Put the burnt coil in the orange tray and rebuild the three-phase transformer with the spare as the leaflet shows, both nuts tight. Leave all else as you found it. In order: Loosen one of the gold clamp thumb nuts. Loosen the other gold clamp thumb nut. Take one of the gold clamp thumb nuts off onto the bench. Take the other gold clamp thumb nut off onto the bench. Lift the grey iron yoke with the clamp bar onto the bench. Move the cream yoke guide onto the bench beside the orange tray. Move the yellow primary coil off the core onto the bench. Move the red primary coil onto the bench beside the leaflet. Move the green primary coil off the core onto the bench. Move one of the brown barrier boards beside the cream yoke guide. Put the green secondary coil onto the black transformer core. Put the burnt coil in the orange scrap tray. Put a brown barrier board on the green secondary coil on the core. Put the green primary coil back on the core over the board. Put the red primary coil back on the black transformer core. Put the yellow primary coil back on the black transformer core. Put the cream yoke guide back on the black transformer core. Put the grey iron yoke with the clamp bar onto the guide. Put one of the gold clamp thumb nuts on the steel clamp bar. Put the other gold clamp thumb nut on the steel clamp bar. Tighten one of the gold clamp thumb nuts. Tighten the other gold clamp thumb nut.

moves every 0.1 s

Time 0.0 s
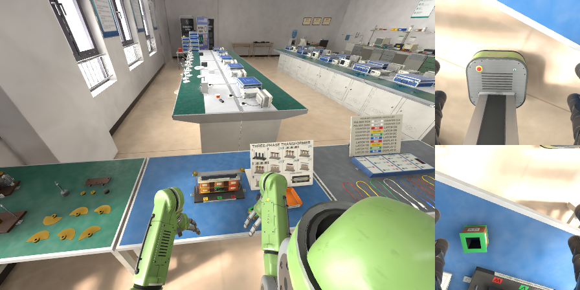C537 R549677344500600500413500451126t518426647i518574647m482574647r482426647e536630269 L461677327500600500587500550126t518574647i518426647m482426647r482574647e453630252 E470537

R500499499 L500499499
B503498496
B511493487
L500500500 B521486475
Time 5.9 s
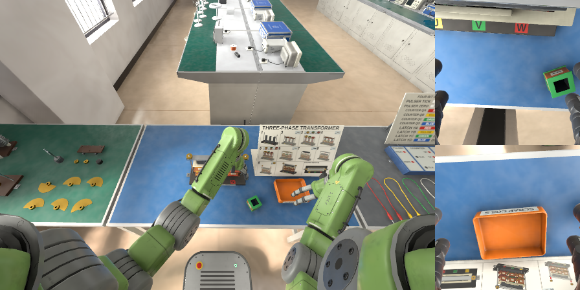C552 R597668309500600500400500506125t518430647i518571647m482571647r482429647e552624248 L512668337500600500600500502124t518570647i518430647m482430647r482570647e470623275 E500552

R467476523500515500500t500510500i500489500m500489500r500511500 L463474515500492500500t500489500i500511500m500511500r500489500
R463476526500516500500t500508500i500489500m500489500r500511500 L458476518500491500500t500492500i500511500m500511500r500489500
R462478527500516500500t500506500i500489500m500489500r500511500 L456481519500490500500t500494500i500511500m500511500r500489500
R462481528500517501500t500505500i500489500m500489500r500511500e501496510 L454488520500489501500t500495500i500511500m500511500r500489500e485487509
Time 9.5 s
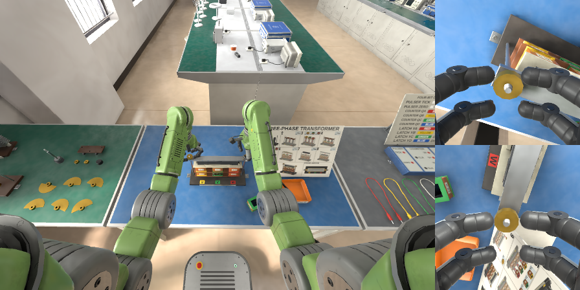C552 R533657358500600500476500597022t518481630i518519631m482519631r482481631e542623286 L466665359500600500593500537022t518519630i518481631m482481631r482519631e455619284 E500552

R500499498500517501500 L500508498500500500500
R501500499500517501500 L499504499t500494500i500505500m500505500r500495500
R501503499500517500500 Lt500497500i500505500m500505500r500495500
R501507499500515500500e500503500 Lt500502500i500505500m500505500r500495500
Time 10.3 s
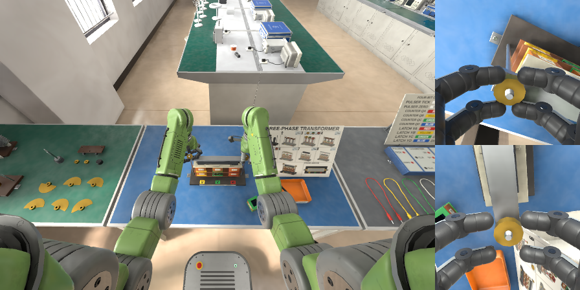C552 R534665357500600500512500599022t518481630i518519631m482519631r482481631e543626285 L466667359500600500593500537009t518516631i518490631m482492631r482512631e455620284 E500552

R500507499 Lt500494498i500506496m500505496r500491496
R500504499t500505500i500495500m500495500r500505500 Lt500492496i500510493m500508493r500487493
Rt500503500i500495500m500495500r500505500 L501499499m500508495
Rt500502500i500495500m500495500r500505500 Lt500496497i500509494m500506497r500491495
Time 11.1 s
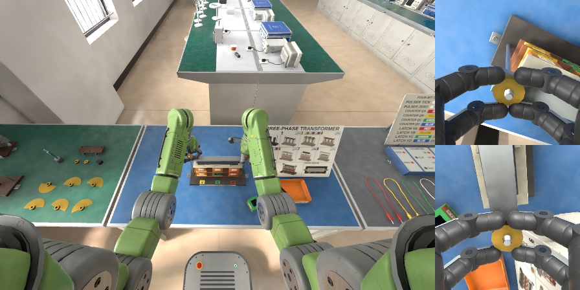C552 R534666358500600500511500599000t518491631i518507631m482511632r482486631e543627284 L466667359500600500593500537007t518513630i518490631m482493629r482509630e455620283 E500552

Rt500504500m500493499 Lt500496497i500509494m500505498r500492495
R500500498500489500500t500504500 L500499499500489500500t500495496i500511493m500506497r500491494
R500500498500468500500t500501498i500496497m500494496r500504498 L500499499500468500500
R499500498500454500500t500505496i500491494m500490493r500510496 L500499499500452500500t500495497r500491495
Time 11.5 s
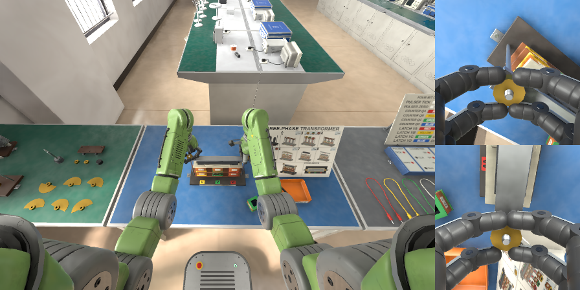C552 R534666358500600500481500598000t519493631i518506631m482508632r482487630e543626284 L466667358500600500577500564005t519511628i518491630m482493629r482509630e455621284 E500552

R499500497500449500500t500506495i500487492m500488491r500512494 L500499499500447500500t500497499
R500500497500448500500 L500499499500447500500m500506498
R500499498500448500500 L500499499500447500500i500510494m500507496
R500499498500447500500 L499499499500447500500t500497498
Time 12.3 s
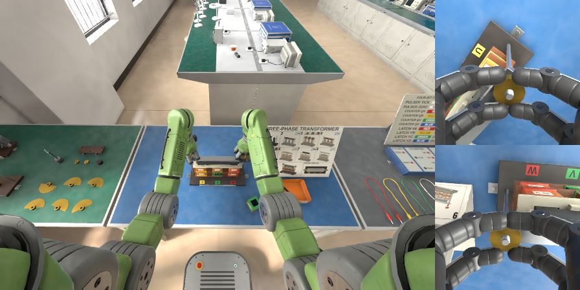C552 R533667358500600500402500482000t519494630i518505631m482507632r482489629e543621282 L466667359500600500435500576004t519511628i518491631m482494628r482509630e456627286 E500552

R501499499500449500500 L498500499500447500500
R500500499500449500500 L498500499500448500500
R500500500501449500500 L498500498500448500500
R500500500501448500500 L498500498500447500500
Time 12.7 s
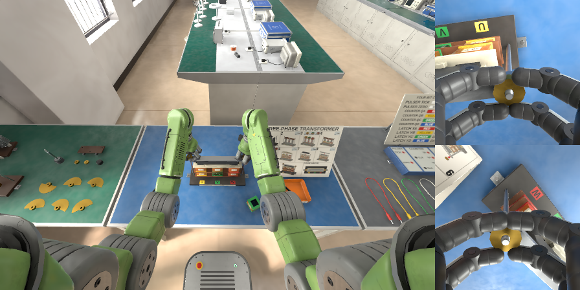C552 R533667357499600500442500418000t519494630i518505631m482507632r482489629e543618282 L466667359500600500400500507004t519511628i518491631m482495627r482509630e455630287 E500552

R500500500500448499500 L498500498500447500500
R499500500500448499500e500488501 L498500497500448500500
R499500500501449500500 L498500497500448500500
R498500500501449500500 L499500497500447500500m500505498
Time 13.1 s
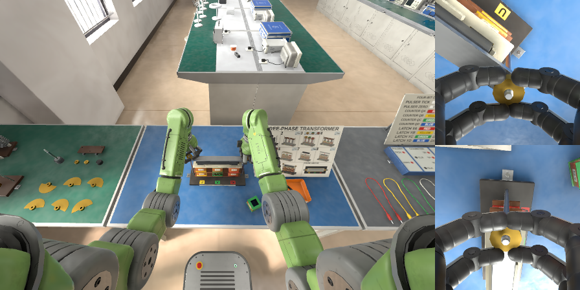C552 R534667357500600500516500401000t519494630i518505631m482508632r482489629e543613281 L466667359500600500425500434004t519510628i518490631m482495627r482508630e455631288 E500552

R498500500500448500500 L499500497500447501500
R498500500500448500500 L499500497500448500500r500491494
R497500500500449500500 L499500497500448500500
R497500500500449500500 L499500497500448500500
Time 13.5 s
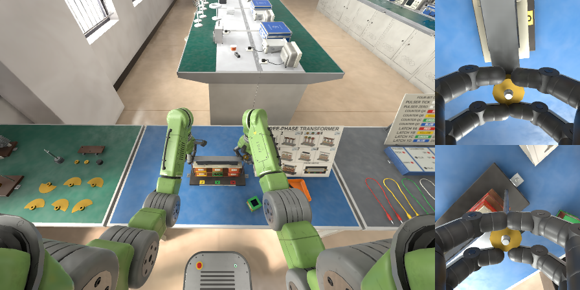C552 R534667357500600500580500441000t519494630i518505631m482508632r482489629e543610281 L466667359500600500494500400004t519510628i518490631m482495627r482508630e455632288 E500552

R497500499500448500500 L499500497500447500500
R497500499500448500500 L500500497500447500500t500499500i500509494m500503499r500493495
R497500499500449500500 L500500497500448500500t500503501i500502497m500496502r500500498
R497500498500449501500t500504497i500491494m500490493r500508496 L500500497500460500500t500507503i500494499m500489503r500508500
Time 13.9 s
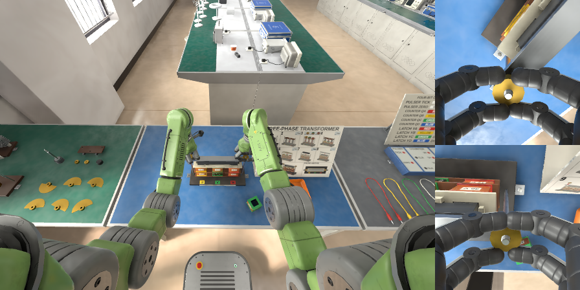C552 R534667358500600500599500514000t519494630i518505631m482508632r482489629e543607281 L466667359500600500565500424006t519511628i518490631m482495627r482509630e456632287 E500552

R497500498500448501500t500497499i500500497m500498496r500502499 L500500497500480500500t500509503i500491500m500486504r500511501
R497500498500460500500t500489502i500510500m500508499r500495501 Lt500507502i500491500m500485504r500511501e499490499
R497500498500481500500t500486503i500513500m500511499r500492502 Lm500488504r500506501
Rt500487502i500514501m500512500r500490502e500503502 L499499499500513500500t500501500i500498500m500496501r500502500
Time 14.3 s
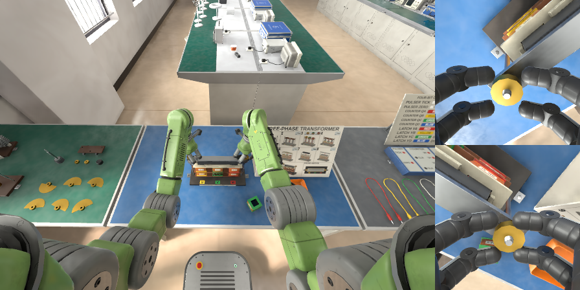C552 R534667358500600500582500557016t519483632i518515630m482515630r482484630e543605280 L466667359500600500571500430023t519519631i518481630m482479631r482519631e456633287 E500552

Rt499495499m500510500r500495501 L499499499500535500500m500501500
R500499499500513500500i500503500m500505500 L500499499500550500500
R501500499500535500500t500501499i500499500m500500501 L500500498500555500500
R501500498500550500500m500498500 L500499499500556500500
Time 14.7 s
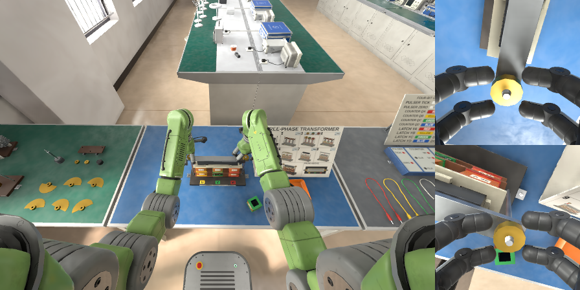C552 R534667358500600500597500526023t518480630i518520630m482521631r482481631e543607281 L466668359500600500505500400023t519519631i518481630m482481631r482519631e456631286 E500552

R500499498500555500500i500499500 L500499499500555500500
R500499499500555500500 L500499498500555500500
R500499499500555500500m500499500 L500499498500555500500
R500499499500555500500 L500499499500555500500
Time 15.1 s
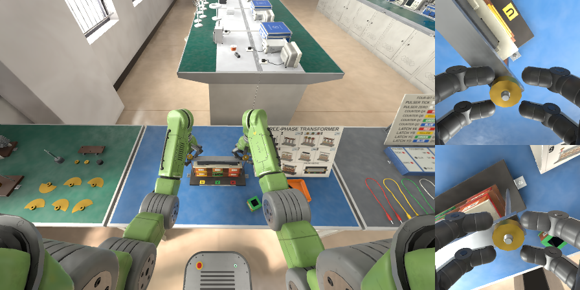C552 R534667358500600500584500446022t519481630i518519630m482519630r482481631e543611281 L466667359500600500429500429023t519519631i518481630m482481631r482519631e456629286 E500552

R500500499500555500500 L500499499500555500500
R500500499500555500500 L500500499500555500500
R500499498500555500500 L500499499500555500500
R500499499500555500500 L500499499500555500500
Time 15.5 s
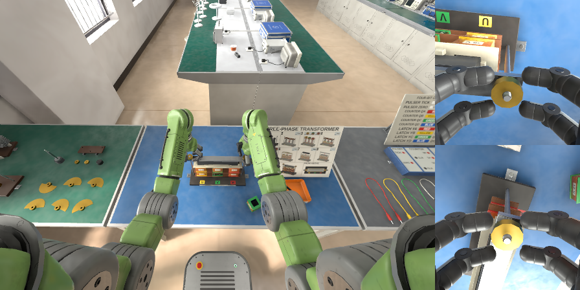C552 R534667357500600500517500401022t519481630i518519630m482519630r482481631e543615281 L466667359500600499400500505023t519519631i518481630m482481631r482519631e456626285 E500552

R499499499500555500500 L500499499501555500500
R500499499500555500500 L500500498500555500500
R500500499500555500500 L500499499500555500500
R500500499500555500500 L500499499500555500500
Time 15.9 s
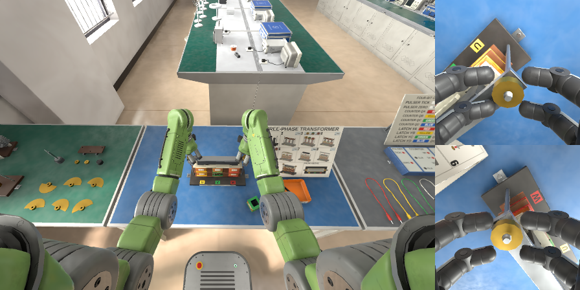C552 R534667358500600500438500422022t519481630i518519630m482519630r482481631e543619282 L466667359500600499437501577023t519519631i518481630m482481631r482519631e455623285 E500552

R500500499500555500500 L500499499501555500500
R500499499500555500500 L500499498501555500500
R500499499500555501500 L500499498500555500500
R500499498500555501500 L499499499500555500500
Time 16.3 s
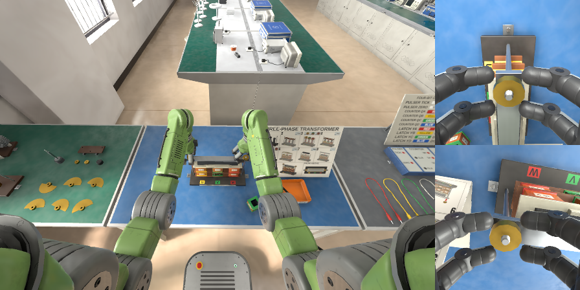C552 R534667358500600500400500493022t519481630i518519630m482519630r482481631e543623283 L466667359500600500515500599023t519519631i518481630m482481631r482519631e455620284 E500552

R500499499500555500500 L500500499500555500500
R500500499500555500500 L500499499500555500500
R500499499500555500500 L500499499501555500500
R500499498500555500500 L500499499501555500500
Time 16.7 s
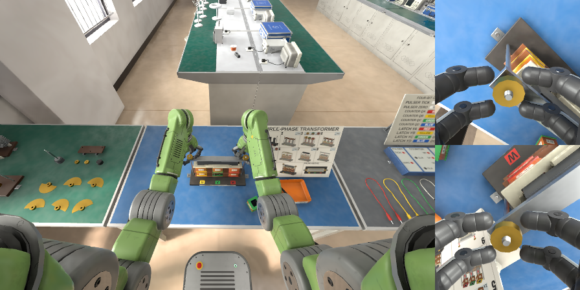C552 R534667358500600500428500570022t519481630i518519630m482519630r482481631e543626284 L466668359500600500583500555023t519519631i518481630m482481631r482519631e455617283 E500552

R500499499500555500500 L500499498500555500500
R500500499500555501500 L500499498500555500500t500495500i500505500m500505500r500495500
R500499499500555501500 L500500499500555500500
R500499499500555500500t500505500i500495500m500495500r500505500 L500499499500543500500i500505500m500505500r500495500
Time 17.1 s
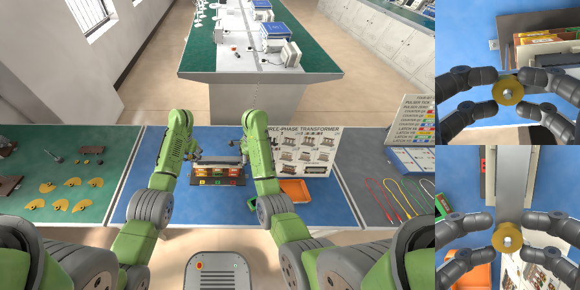C552 R534667358500600500493500600022t519481630i518519630m482519630r482481631e543629285 L466667359500600500599500486016t519516631i518484630m482484631r482516631e455613282 E500552

R501499499500555500500 L500499499500521500500t500497500i500505500m500505500r500495500
R500499499500543500500i500495500m500495500r500505500 Lt500497500i500505500m500505500r500495500
R500499498500521500500t500503500i500495500m500495500r500505500 Lt500497500i500505500m500505500r500495500
Ri500495500m500495500r500505500 Lt500496500i500499500m500505500r500495500
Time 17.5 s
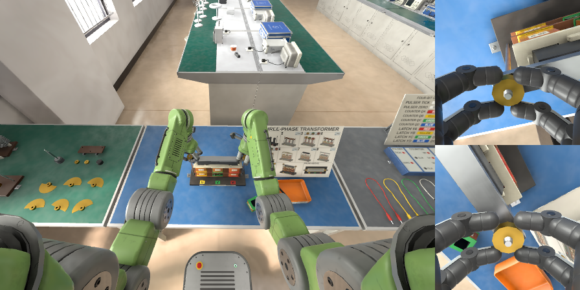C552 R534667357500600500551500586011t519486630i518513631m482513631r482487631e543631285 L466667359500600500595500468008t519512631i518488631m482490631r482511631e455612282 E500552

Rt500503500i500495500m500499500r500505500 Lt500496500m500505500r500495500
Rt500503500i500495500m500501499r500500499 Lt500501500m500505500r500494500
Rt500504500i500495500m500501499r500500499 Lt500499498i500504498m500503498r500498498
Rt500504500i500494499 Lt500497497i500509496m500506495r500496496
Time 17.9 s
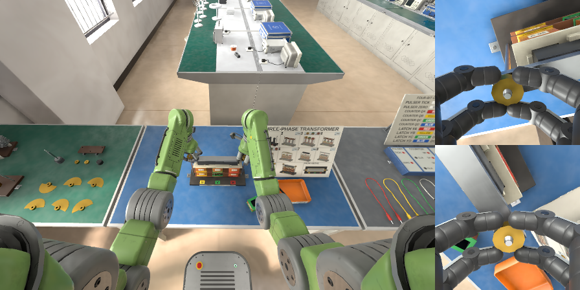C552 R534667358500600500550500586002t519490630i518508631m482514630r482488631e543631285 L466667359500600500595500468008t519511631i518487631m482493631r482507631e455612282 E500552

Rt500504500i500495499 Lt500495497i500510496m500507495r500495496
Rt500504500 Lm500506496
R500499498500488500500t500504500 L500498498500488500500
R500499499500466500500t500500499i500497498m500498499r500503499 L500498498500466500500m500506496
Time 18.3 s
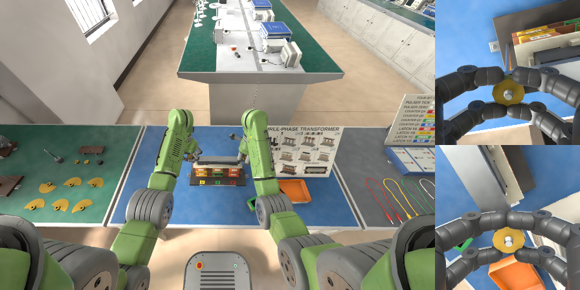C552 R534667357500600500538500593000t519494631i518507631m482514630r482487631e543631285 L466668358500600500598500481006t519511630i518489630m482493630r482507630e455613282 E500552

R501499499500451500500t500502497i500493495m500494497r500507496 L500499498500450500500t500494497i500508496m500507496r500494497
R501499499500446500500t500504495i500490493m500491495r500511494 L500499499500445500500i500509495m500508495r500493496
R500499499500445500500t500505496i500490493m500491495r500511494 L500499499500445500500t500493496i500510495m500509495
R499499499500445500500t500504498i500490494m500492496r500510495 L500498499500446500500r500492495
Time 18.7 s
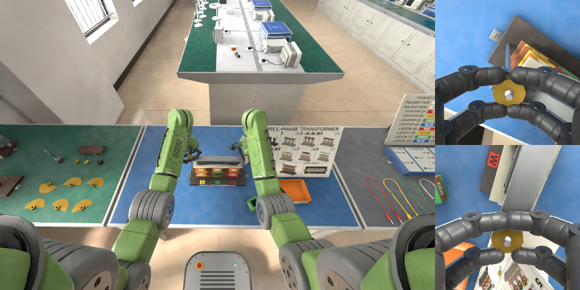C552 R534667358500600500459500591000t519494629i518504630m482511629r482489629e543629285 L466668358500600500581500559003t519510630i518490630m482494630r482506630e455616283 E500552

R499498499500446500500m500492496 L500498499500446500500t499493496i500510495m500510494r500491495
R500498499500446500500 L500498499500445500500
R500499499500446500500t500505497i500490494m500492496 L500499499500445501500
R500499499500446500500 L499499500500446501500
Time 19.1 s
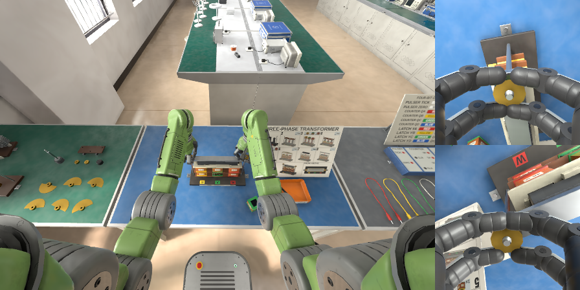C552 R534667358500600500405500532000t519494629i518504630m482510629r482489630e543626284 L466668359500600499512501599003t518510631i518491630m482494630r482506630e455620284 E500552

R500499499500445500500 L499499499500446500500
R500499499500445500500 L499499499501446500500
R499499499500446500500 L498499499500446500500
R499499499500446500500 L498499499500446500500
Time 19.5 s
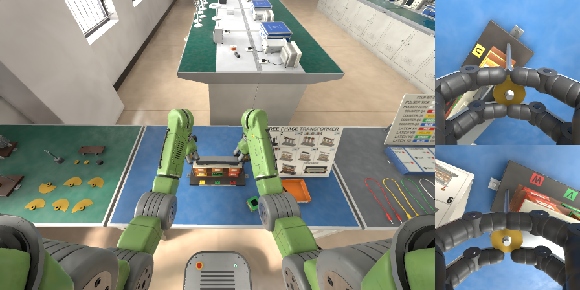C552 R534667357500600500412500453000t519494629i518504630m482510629r482489630e542623283 L466667359500600500436501577003t518510631i518491630m482494630r482506630e455623284 E500552

R499499500500446500500 L498499499500445500500r500492496
R499499500501446500500 L498499498500445500500
R499499499501445500500 L498499498500446500500
R498499499500445499500 L498499498500446500500
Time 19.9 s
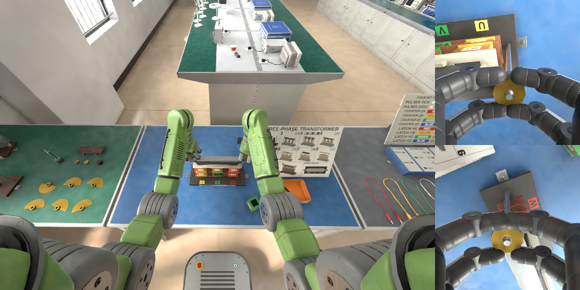C552 R534667357500600500475500403000t519494629i518504630m482510629r482489630e543620282 L466667359500600500400500505003t518510631i518491630m482494630r482506630e455627285 E500552

R498499499500446499500 L498499497500445500500
R498499499500446500500e500484499 L498499497500445500500
R498499499500446500500 L498499497499446500500m500511493r500493496
R498499499501446500500 L498499497500446500500
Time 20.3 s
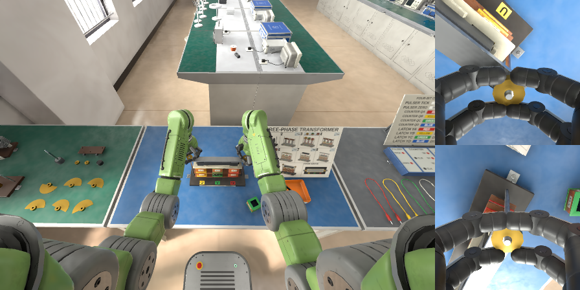C552 R534668357500600500553500415000t519494629i518504630m482511630r482489630e543615281 L466668359500600500428500431003t518509631i518491630m482493630r482506630e455630286 E500552

R498499498501445500500 L499499497500445500500
R498500498500445500500 L499499497500445499500
R498500498500446500500 L499499496500446499500
R498500498500446500500 L499500496500446500500
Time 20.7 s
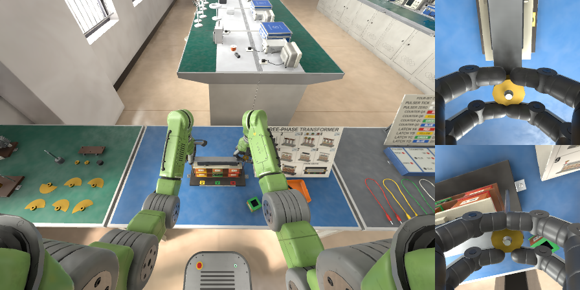C552 R534668357500600500598500482000t519495629i518504630m482511629r482489630e543612280 L466668359500600500502500400003t518509631i518490630m482493630r482506630e455632286 E500552

R498500498500446500500t500503498i500492495m500493496r500509496 L500500497500446500500t500496498i500505498m500506497r500497499
R498500498500445500500t500497500i500501498m500499499r500502498 L500500497500446500500t500501500i500501500m500501500r500499500
R498500498500458500500t500489502i500511500m500506500r500494500 L500500497499458499500i500499500m500499500r500501500
R499500498500480500500t500486503i500514501m500508501r500491501 L500500497499480499500t500502500i500498500m500498500r500502500
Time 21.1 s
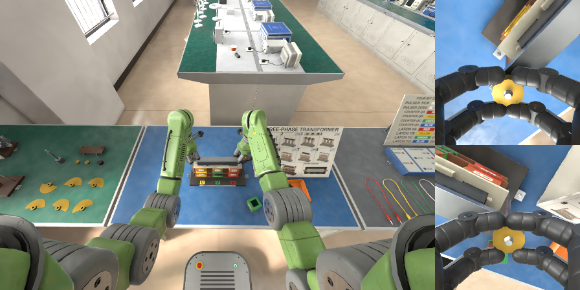C552 R534668358500600500588500548005t519488630i518509629m482513629r482488629e543609281 L466668359500600500564500423005t518511631i518490630m482493630r482506630e456633287 E500552

Rt499489501i500515501m500509502r500490501 L500500498500495500500t500502500i500498500m500498500r500503500
Rt499495500i500510501r500495501 Lt500503500i500497500m500497500r500503500
R500499499500513500500t500499499i500503500m500502500 L500499498500513500500t500509499i500491500m500488500r500513500
R500499499500535500500 L500499498500535500500t500510499i500489500m500486500r500515500
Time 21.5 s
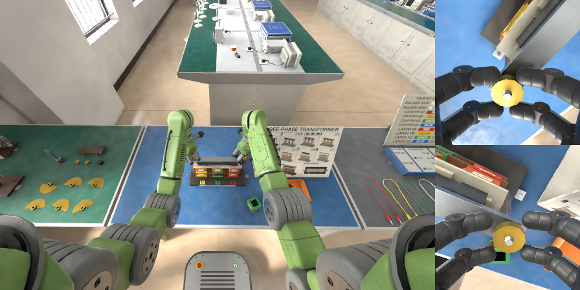C552 R534668358500600500593500535024t518481631i518520631m482520631r482481631e543609281 L466668359500600500554500416017t518517631i518484630m482486630r482513630e456633287 E500552

R500499499500550500500m500499500 L500499498500550500500t500506500i500489500m500490500r500514500
R500499499500554500500i500499500 L500499498500554500500t500501500i500497500m500497500r500504500
R500499498500555500500 L500499499500555500500t500498500i500502500
R500500498500555500500 L500499499500555500500r500497500
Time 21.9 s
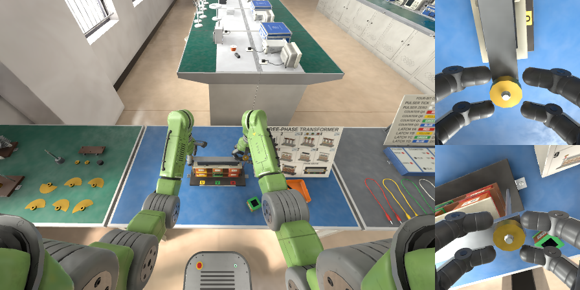C552 R534668357500600500590500456023t519481631i518519631m482519631r482481631e543613281 L466668359500600500475500403025t518520630i518479630m482480630r482521630e456632287 E500552

R500500499500555500500 L500499499500555500500
R500499499500555500500 L500499499500555500500
R500499499500555500500 L500499499500555500500
R500500499500555500500 L499499499500555500500
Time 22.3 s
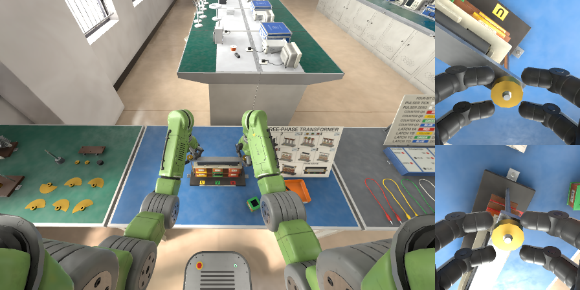C552 R534668358500600500528500404022t519481631i518519631m482519631r482481631e543617282 L466668359500600500411500453023t518519630i518481630m482480630r482519630e456630286 E500552

R500499499500555500500 L500500498500555500500
R500499499500556500500 L500499499500555500500
R500499499500555500500 L500499499500555500500
R500500499500555500500 L500499499500555500500
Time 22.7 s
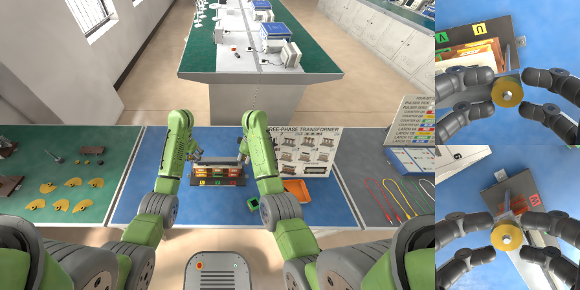C552 R534668358500600500447500415022t519481631i518519631m482519631r482481631e543621282 L466668359500600500406500534023t518519630i518481630m482480630r482519630e456627285 E500552

R500499499500555500500 L500500498500555500500
R500499498500555500500 L500499499500555500500
R500499498500555500500 L500499499500555500500
R500499499500555500500 L500499499501555500500
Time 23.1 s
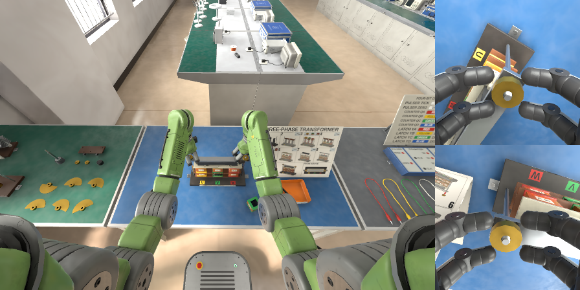C552 R534668357500600501402500482022t519481631i518519631m482519631r482481631e543624283 L466668359500600500463500593023t518519630i518481630m482480630r482519630e456624285 E500552

R500500499499555500500 L500499498501555500500
R500500499500555500500 L500499498500555500500
R500499499500555500500 L500499499500555500500
R500499499500555500500 L499499499500555500500
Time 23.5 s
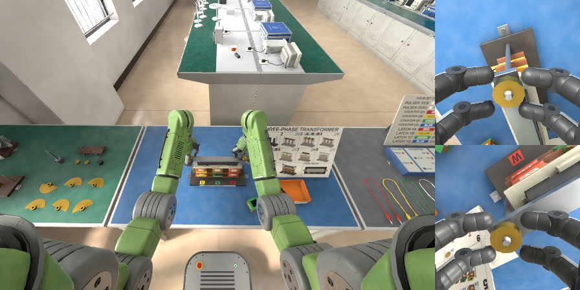C552 R534668358500600500421500561022t519481631i518519631m482519631r482481631e543627284 L466668359500600500544500590023t518519630i518481630m482480630r482519630e455621284 E500552

R500499499500555500500 L500499499500555500500
R500499499500555501500 L500499499500555500500
R500499499500555501500 L500499499500555500500
R500500498500555500500 L500500498500555500500
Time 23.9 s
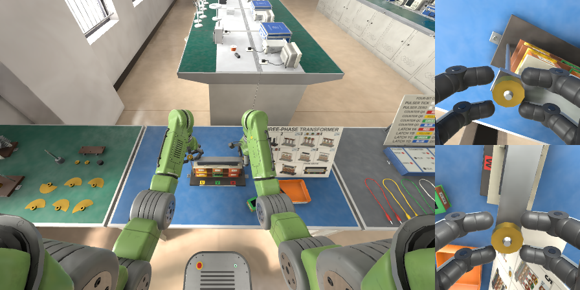C552 R534668358500600500492500600022t519481631i518519631m482519631r482481631e543630285 L466668359500600499596500528023t518519630i518481630m482480630r482519630e455618283 E500552

R500499499500555500500t500505500i500495500m500495500r500505500 L500500498500555500500t500497500i500505500m500504500r500496500
R500499499500555500500 L500499499500555500500r500496500
R500499499500543500500i500495500m500495500r500505500 L500499499500543500500t500497500m500504500r500496500
R500499498500520500500t500503500i500495500m500495500r500505500 L500499499500521499500t500497500i500505500m500504500r500496500
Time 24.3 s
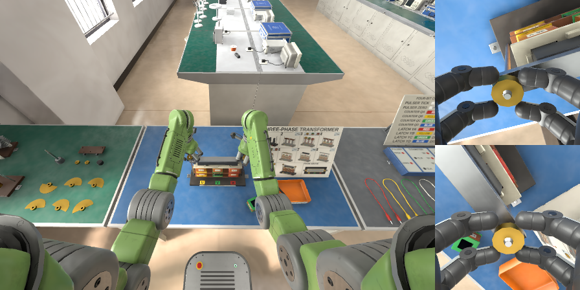C552 R534668358500600500558500582013t519485631i518514631m482514631r482485631e543632286 L466668359500600500592500460015t518516630i518485630m482484630r482515630e455614283 E500552

Rt500503500i500495500m500495500r500505500 Lt500497500i500505500m500504500r500496500
Ri500495500m500495500r500505500 Lt500497500m500504500r500496500
R500499499500500500500t500503500i500495500m500500499r500505500 Lt500496500i500505500m500504500r500496500
Rt500504500i500500499m500501499r500500499 Lt500496500i500505500m500504500r500496500
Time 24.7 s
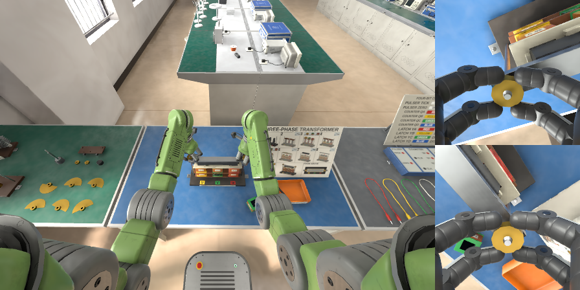C552 R534668358500600500559500581005t519489631i518510631m482512631r482489632e542632286 L466668359500600500591500459007t518512631i518490631m482489630r482511630e455614283 E500552

Rt500504500i500501499r500500499 Lt500502500i500499500m500505500r500496501
Rt500504500 Lm500505500r500499501
R500499499500496500500t500500499i500495498m500496498r500504498 L500500498500496500500m500505500r500501500
R500499499500477500500t500502497i500491496m500492496r500508496 L500500498500477500500t500498499i500502499m500501499r500499499
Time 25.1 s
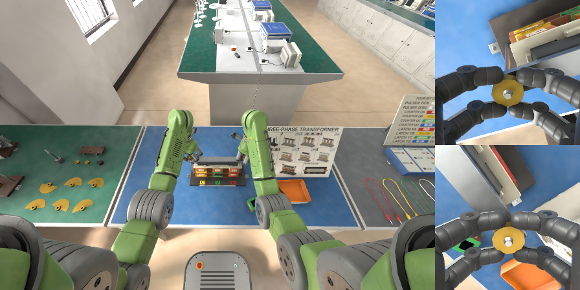C552 R534668358500600500553501585002t519492631i518510630m482512630r482489631e543632286 L466668359500600500594499466010t518515631i518489631m482493631r482509631e455614283 E500552

R500499499501456500500t500504496i500488494m500489494r500512494 L500500499500456501500t500495498i500506497m500503497r500495497
R500498499501447500500i500491495 L500499499500447501500t500493497i500509495m500506495r500491495
R500498499500445500500i500493496 L500499498501445500500t500493496i500510494m500509494r500489494
R500498499500445500500 L500498498501444500500t500494497i500510495
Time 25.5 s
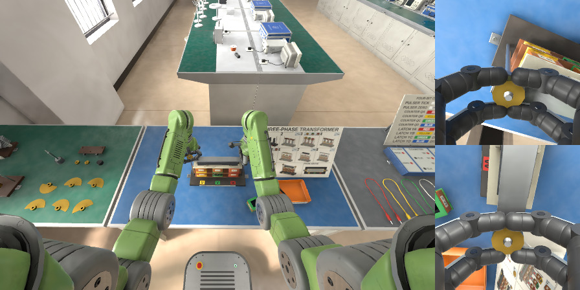C552 R534668357500600500477500597000t519493629i518505628m482510629r482490630e543631285 L466669358500600500590500543002t518510629i518492629m482494629r482507629e455618283 E500552

R500498499501445500500 L500498498500445500500m500509495
R499498499501445500500 L500498499500445500500m500509495r500490495
R499498499500445499500 L500498499500445500500t500495497
R499498499500445499500 L500498499501445500500t500494497i500509495m500510495
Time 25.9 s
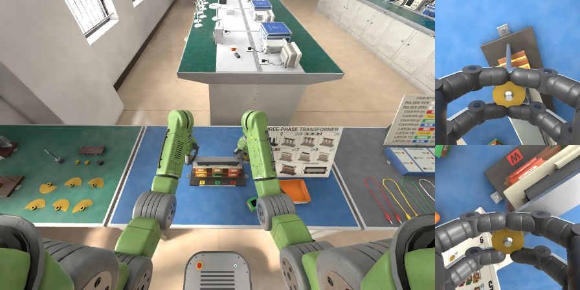C552 R534668357500600500413500549000t519493629i518505628m482510629r482490630e542629284 L466668358500600500529500596000t518510629i518493629m482494630r482506630e455621284 E500552

R499498499500444500500 L500498499501445500500i500509495r500490495
R499497499500444500500 L499498499500444500500
R499498499500445500500 L499498499500444500500
R498498499500445500500 L499498499500445500500
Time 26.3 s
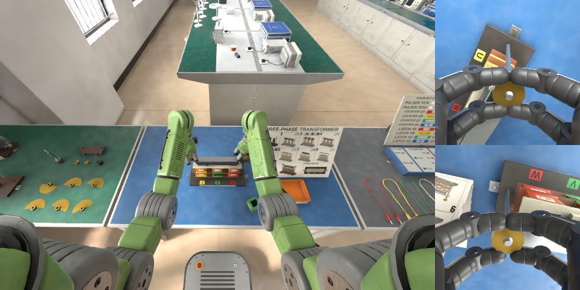C552 R534668357500600500405500468000t519493629i518505628m482509629r482491630e543626283 L466668358500600500448500586000t518509630i518493630m482494630r482506630e455625284 E500552

R498498499500445500500 L499498499500445500500
R498497499501445500500t499505497i500493496m500491495r500511494 L499498499500445500500
R498497499501445500500t499505498m500492496 L499498498500445500500
R499497499501445500500r500509496 L498498498500445500500t500494497i500510495m500511494r500489494
